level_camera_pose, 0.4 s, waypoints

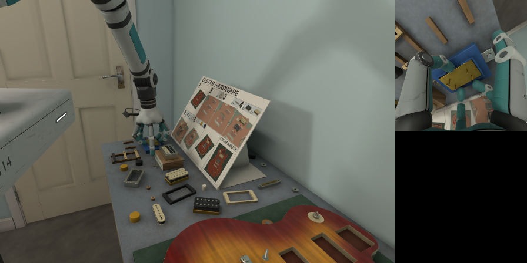R -161 407 834, 8 100 0, 88 -7 46, 48, tips 0 -33 135, 90 -29 145, 19 26 133, -18 25 132, -91 -32 144. Camera 428, 2 39 92, 100 -4 0
R460602459508600500588493546048t500500500i500500500m500500500r500500500l500500500

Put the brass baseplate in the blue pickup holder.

R459601457508600499588493547050t500500499m500501501l501502500
